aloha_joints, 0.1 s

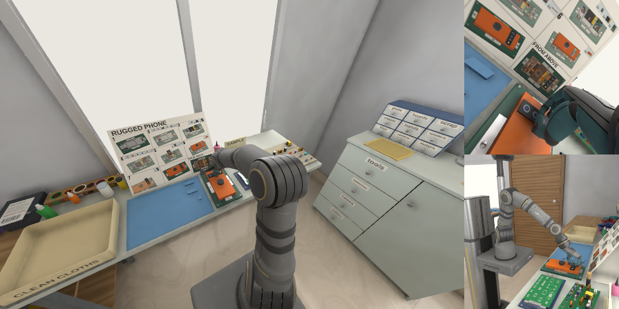R joints 36 16 32 112 -31 19 29, 530 -52 881, 0 0 -100, 98 -18 0, 0, tips 15 33 90, 16 43 91, 5 37 62. Torso joints 457. Base. Camera 15 119 1441, 69 -35 -63, -46 -89 0
[0.623, 0.281, 0.551, 1.959, -0.550, 0.332, 0.508, 0.00, 0.015, 0.033, 0.090, 0.016, 0.043, 0.091, 0.005, 0.037, 0.062, 0.457, 0.000, 0.000, 0.000]

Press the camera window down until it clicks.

[0.601, 0.297, 0.525, 1.966, -0.580, 0.314, 0.534, 0.00, 0.015, 0.035, 0.090, 0.016, 0.042, 0.092, 0.005, 0.037, 0.063, 0.457, 0.000, 0.000, 0.000]
